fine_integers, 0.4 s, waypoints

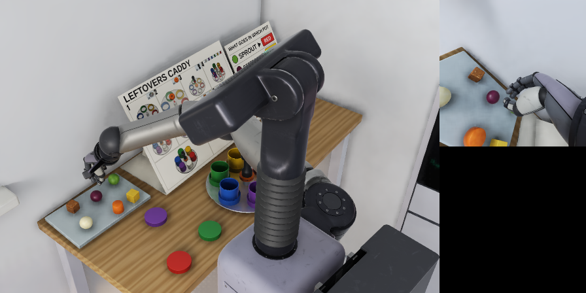R 671 -33 79, 0 0 -100, 100 1 0, 7, tips 14 32 101, 19 52 104, 5 52 103, -8 34 53. Base. Camera -259 413 950, 57 -55 -61, -69 -72 0
67144,-3251,7917,22121,22286,20,724,1368,3242,10108,1894,5242,10361,530,5210,10261,-814,3373,5261,0,0,0

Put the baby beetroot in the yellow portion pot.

67766,-2584,5928,21820,22608,29,30,1473,4426,9754,1851,4555,10278,433,4571,10147,-814,3415,5259,3,5,-2
